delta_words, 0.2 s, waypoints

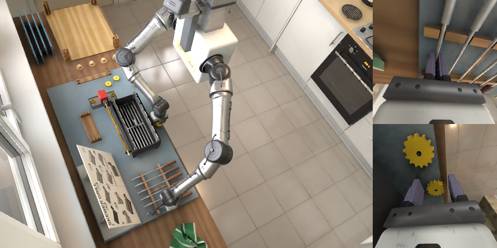R 85 1603 867, 0 100 0, 88 0 48, 56. L 151 1598 370, 0 100 0, -46 0 89, 5. Base. Camera 2454, 14 87 47, 99 -16 0

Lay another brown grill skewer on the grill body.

R down 3 tipaway 0 close 40 L right 0 tipaway 0 close 4 B500500500
